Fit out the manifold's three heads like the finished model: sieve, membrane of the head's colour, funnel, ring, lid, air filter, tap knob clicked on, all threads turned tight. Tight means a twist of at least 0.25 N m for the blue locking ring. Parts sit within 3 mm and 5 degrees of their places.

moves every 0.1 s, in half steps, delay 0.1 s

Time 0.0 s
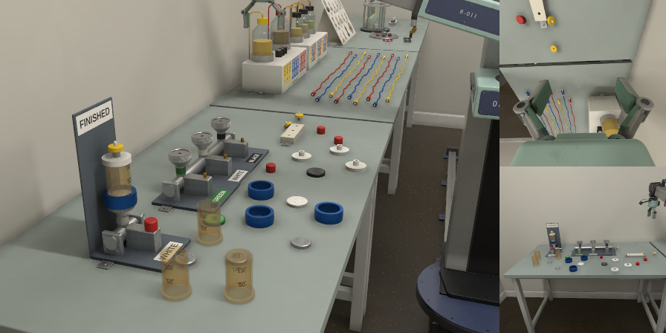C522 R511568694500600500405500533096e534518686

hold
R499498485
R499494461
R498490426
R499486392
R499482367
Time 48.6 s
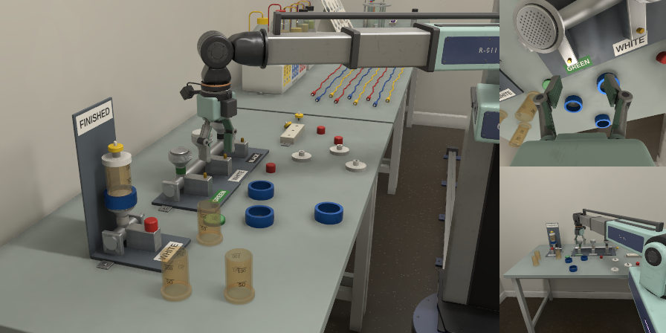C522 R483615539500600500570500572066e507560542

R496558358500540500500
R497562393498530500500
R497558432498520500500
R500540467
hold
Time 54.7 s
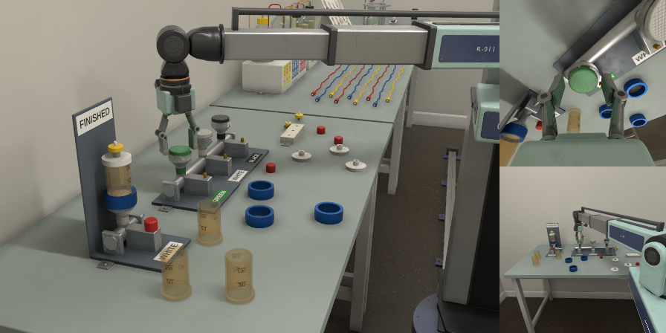C522 R461610549500600500586500551058e485555553

R502460478500494500507
R506454442500490500500
R510464402500484500500
R511482365500478500500
R513496347500472500500
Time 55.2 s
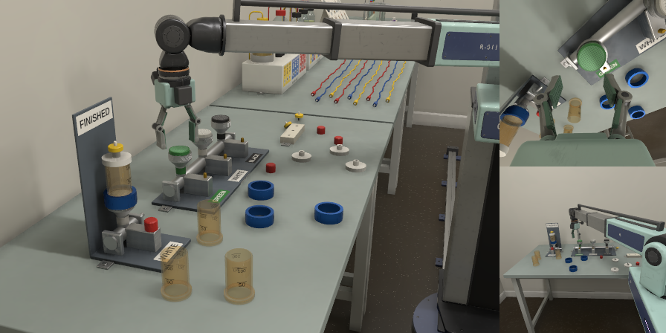C522 R462603535500600500581500559065e486548541

R514504340500468500500
R515508338500464500500
R515508336500462500500
R515508336500462500500
R515508336500462500500
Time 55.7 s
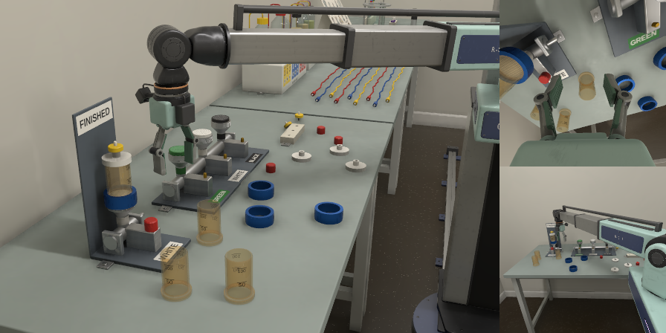C522 R465604501500600501563500577065e488549510

R515508336498462500500
R515508338498462500500
R515510338498466500500
R515516344500470500500
R515522354500474500500
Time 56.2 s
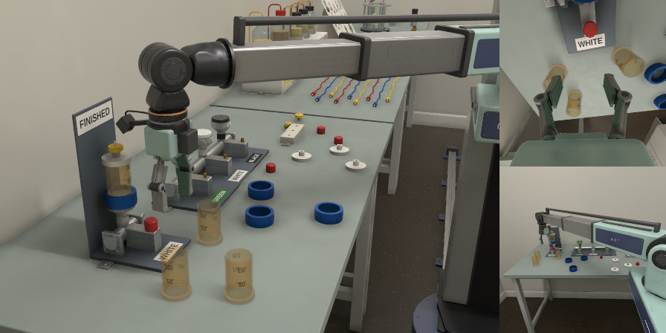C522 R468607466500600500541500591065e490551479

R510534390500480500500
R506540428498488500500
R503532466
hold
R501506496
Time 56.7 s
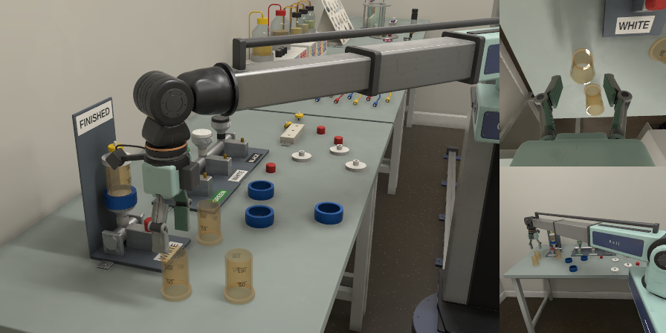C522 R470613451500600500533500595065e491557465

hold
hold
hold
R500522502
R500544502
R500554502
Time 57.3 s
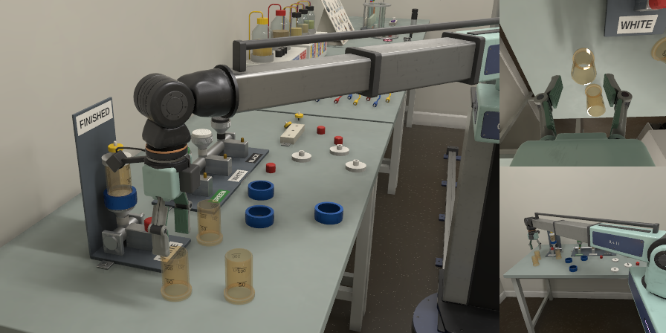C522 R470615451500600500533500595065e491560465

R500546500
R500530500
hold
hold
hold
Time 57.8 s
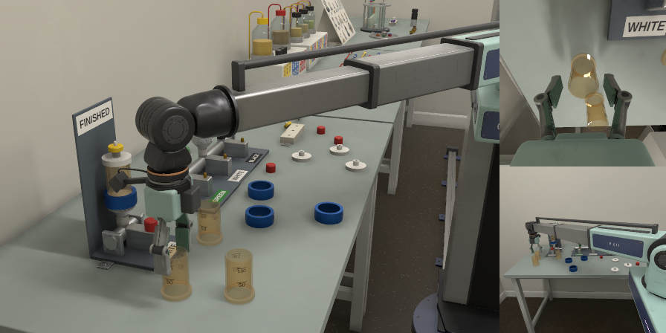C522 R470622451500600500533500595065e491565465

R500500500500500500474
hold
hold
hold
hold
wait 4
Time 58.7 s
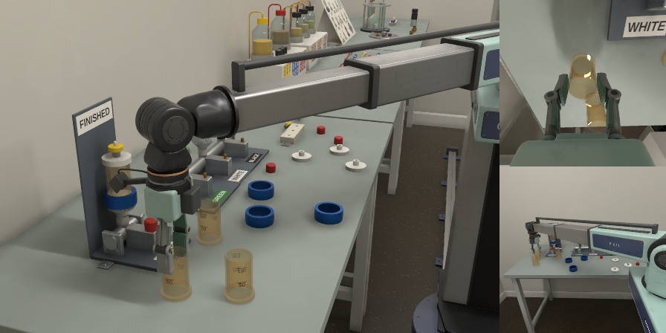C522 R470622451500600500533500595044e491565465

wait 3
R500474502
R501446506
R500412522
R497398544
R493400574
R490416600
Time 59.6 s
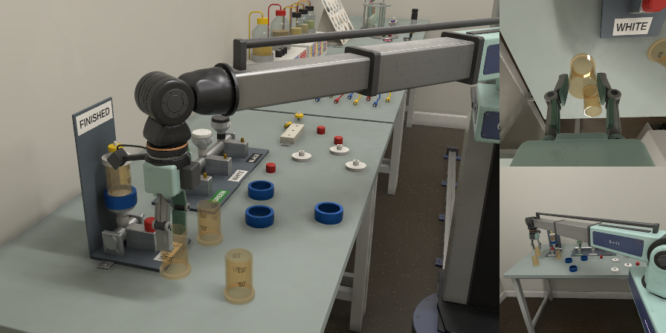C522 R470608455500600500533500595044e490551471

R490438618
R490456629
R489468635
R488472638
R486476638
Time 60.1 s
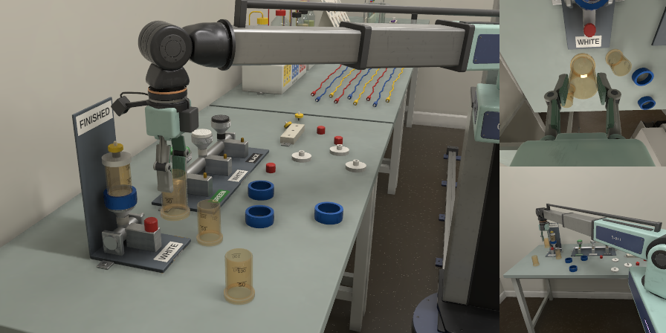C522 R467596481500600499533500595044e489542495

R487476636
R487476636
R489474636
R488474638
R489474636
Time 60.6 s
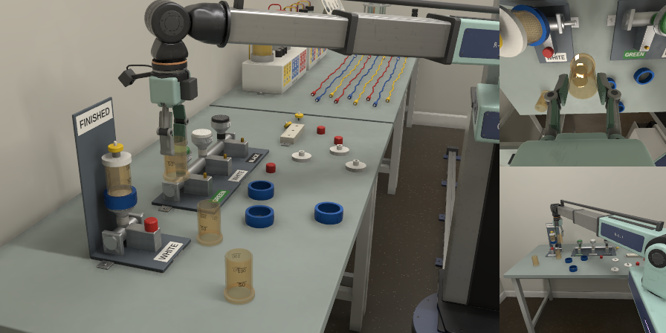C522 R465591510500600499533500595044e488537522

R489476636
R489478636
R489486635
R489500624
R491520592
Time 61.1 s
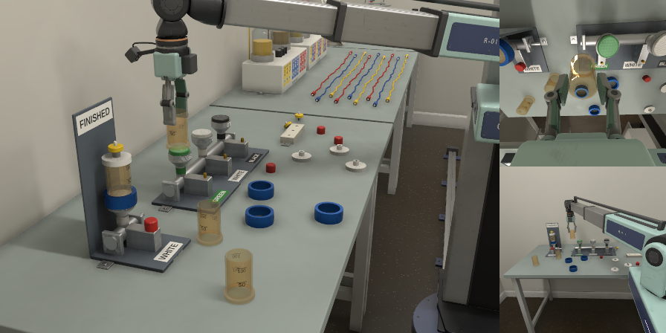C522 R462587539500600499533501595044e486534547

R495536556
R497532524
hold
R500506502
hold
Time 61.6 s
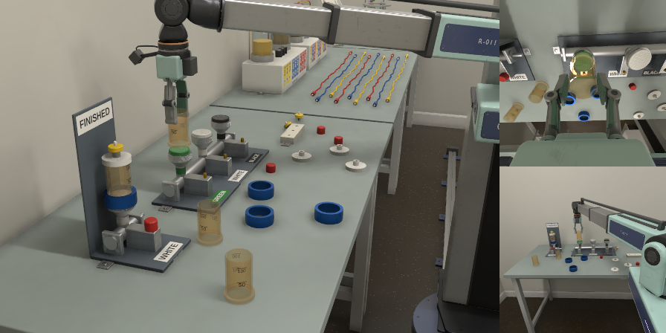C522 R461592549500600500533500595044e485538553

hold
R500506500
R500514500
R500516500
R500516500
R500512500
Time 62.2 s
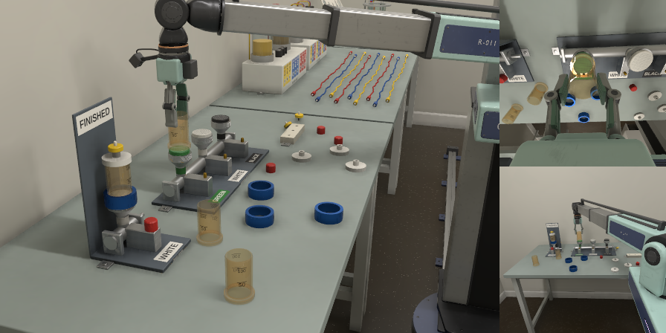C522 R461594549500600500533500595044e485540553

R500512500
R500508500
hold
hold
hold
hold
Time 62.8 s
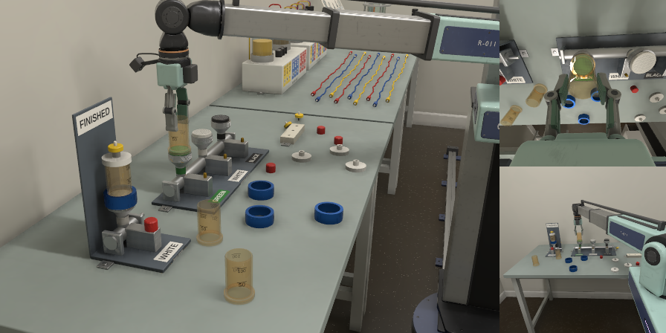C522 R461596549500600500533500595044e485542553

R500502500500500500513
hold
R500500500
hold
hold
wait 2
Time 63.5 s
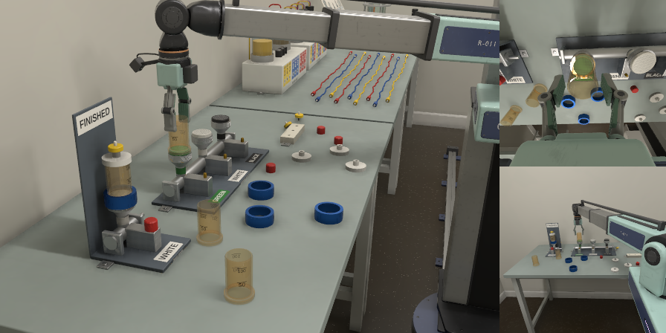C522 R461596549500600500533500595057e485542553

hold
R500474500
R501448496500500500508
R508430481
R517434458
R528468420
R541506388
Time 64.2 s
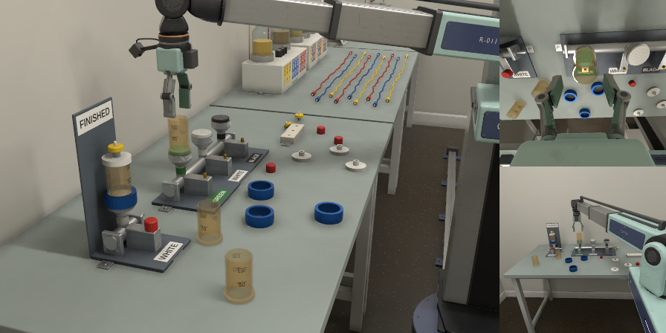C522 R463585545500600500533500595065e487532548

R549544367
R553566360
R553574360
R553578360
R550582365
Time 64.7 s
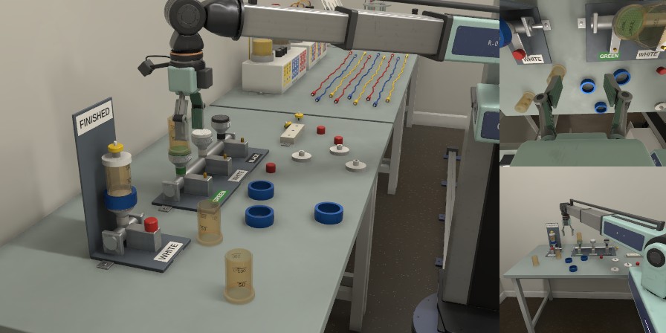C522 R473595517500600500533500595065e497543522

R545582379
R535578409
R522568443
R511544474
R504522489
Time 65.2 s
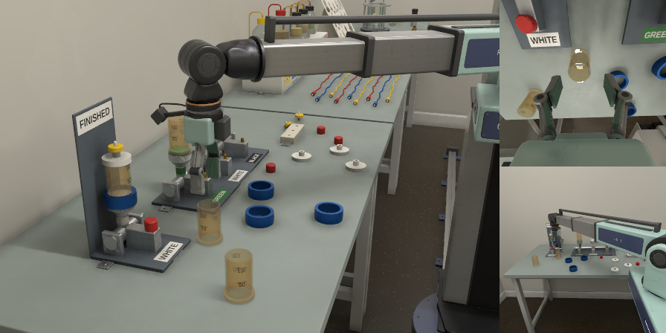C522 R481612497500600500533500594065e503556507

hold
hold
hold
R500522500
R500544500
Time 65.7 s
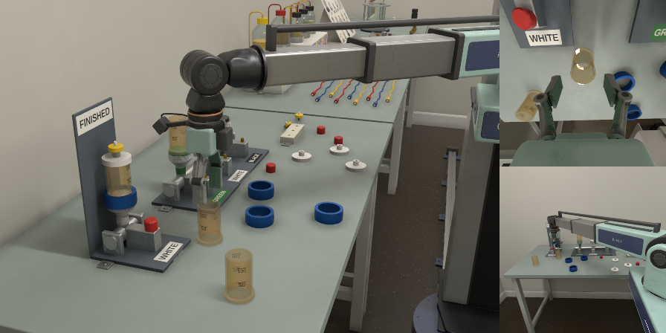C522 R481614496500600500533500595065e504558506

R498554500
R498546500
R498530500
hold
hold
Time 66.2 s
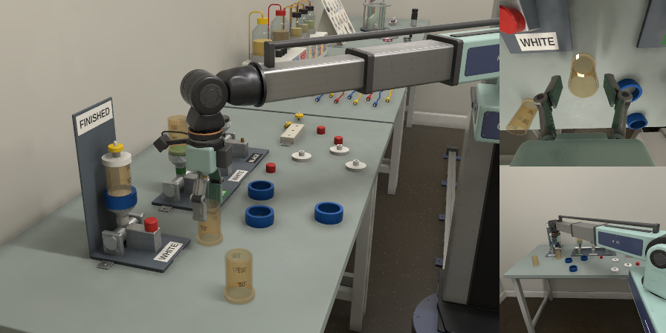C522 R481622496500600500533500595065e503565506

hold
R500500500500500500474
hold
hold
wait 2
R500502500
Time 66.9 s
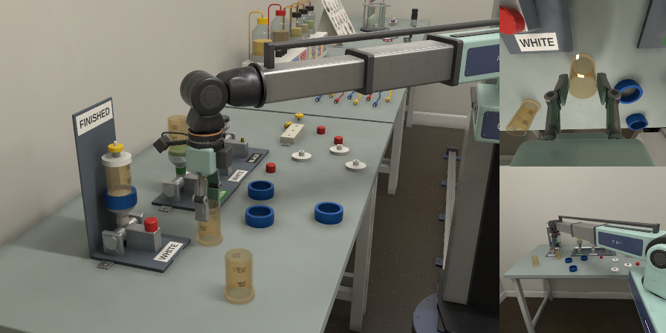C522 R481622496500600500533500595044e503565506

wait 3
R501478504
R502454513
R506432542
R510428573
R512436600
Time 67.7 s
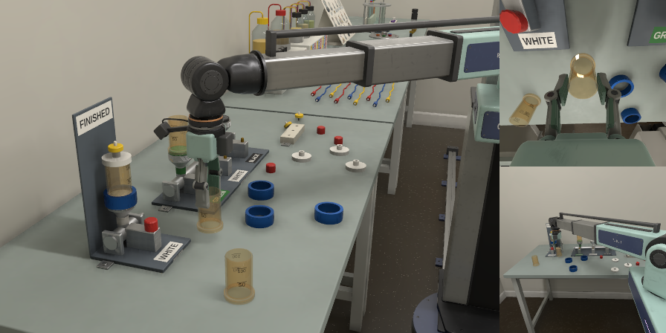C522 R481613501500600500533500595044e504557511

R513444615
R514452621
R511456625
R505458627
R499458626
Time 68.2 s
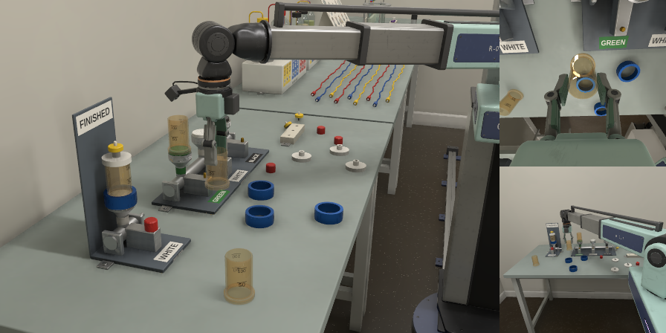C522 R484603527500600499533501595044e508548534

R491456625
R485456624
R475458623
R469458622
R463456621
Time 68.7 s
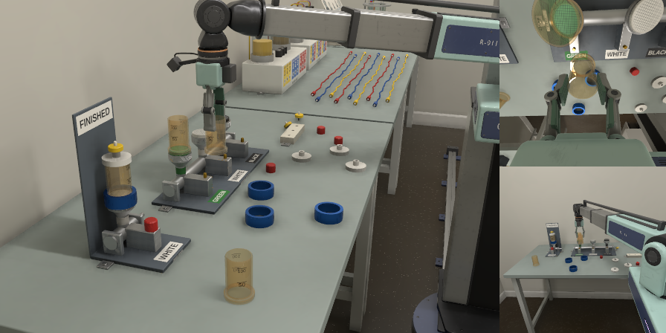C522 R480593553500600499533501595044e505540557

R460460618
R458470614
R462486605
R472510576
R483528545
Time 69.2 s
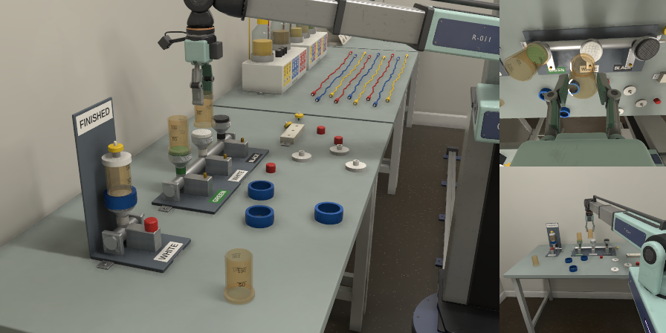C522 R472588576500600499533501595044e497535577

R492528519
R498516508
hold
hold
hold
R498506500
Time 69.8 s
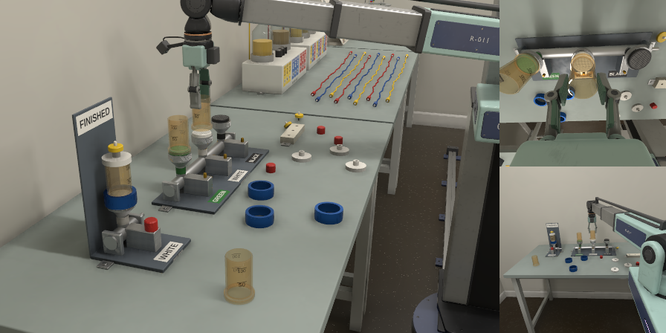C522 R471592579500600500533500595044e496538579

R498514500
R498516500
R500516500
R500514500
R500512500
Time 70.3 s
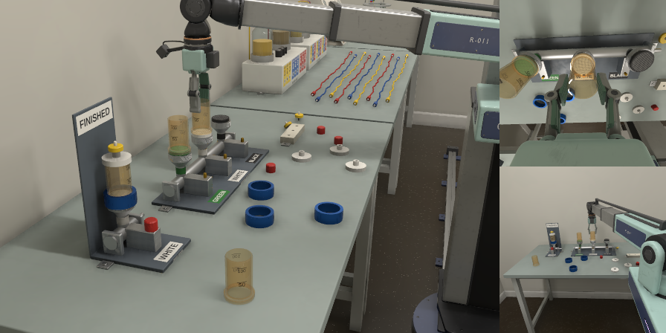C522 R471595579500600500533500595044e496541579

R500508500
hold
hold
R500502500500500500513
hold
hold
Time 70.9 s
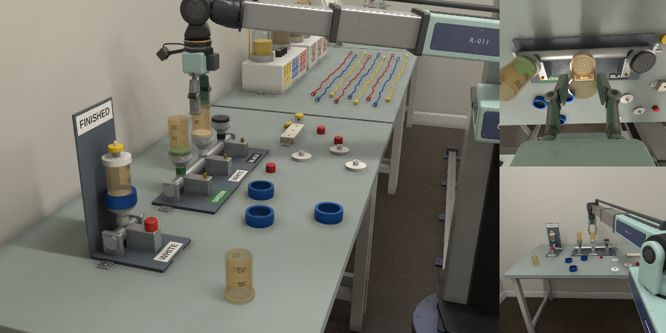C522 R471596579500600500533500595047e496542579

hold
R500498500
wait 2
R500474500
R501450496
R505436476
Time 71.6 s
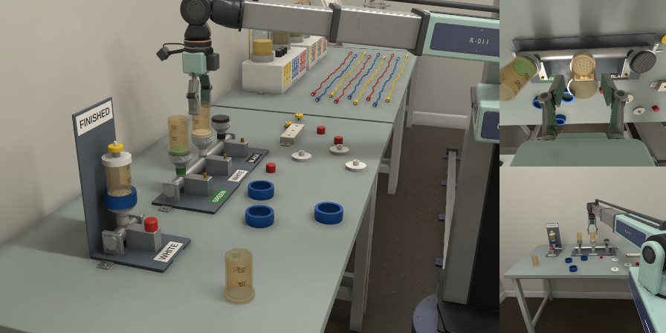C522 R471594579500600500533500595057e496539579

R510444449500500500508
R517470407
R524494374
R528516351
R530526341
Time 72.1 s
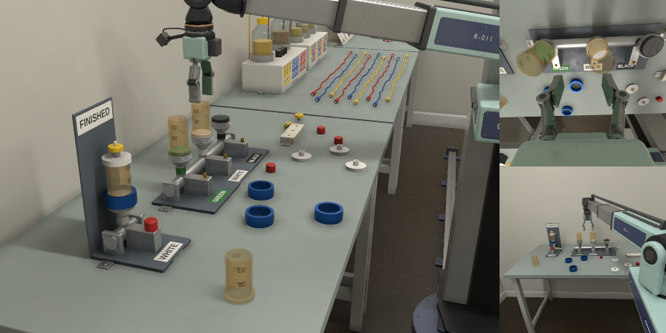C522 R474586562500600500533500595065e499534562

R533530339
R531530339
R531528339
R531528339
R531530339
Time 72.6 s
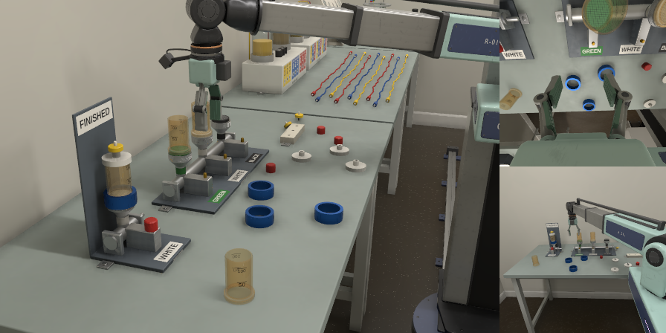C522 R481592528500600500533500595065e505539532

R531530339
R531530339
R531528339
R533530339
R531530339
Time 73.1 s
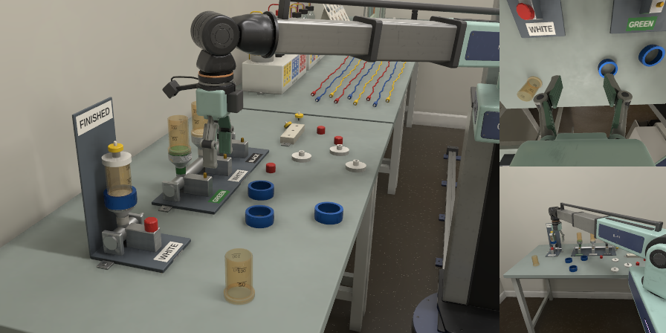C522 R487598494500600500533500595065e510544502

R531530339
R530530341
R531536347
R528542361
R521550394
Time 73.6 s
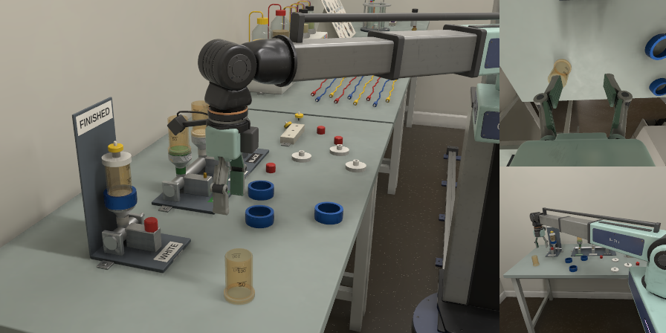C522 R494605461500600500533500595065e515551472

R514550431
R507536467
hold
hold
hold
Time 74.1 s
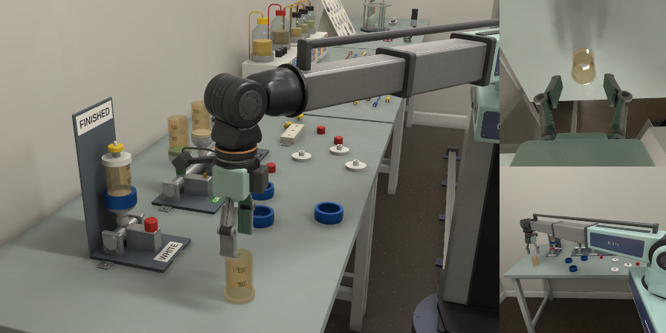C522 R496613449500600500533500595065e516557464

hold
R500524502
R502544502
R502556502
R502546500
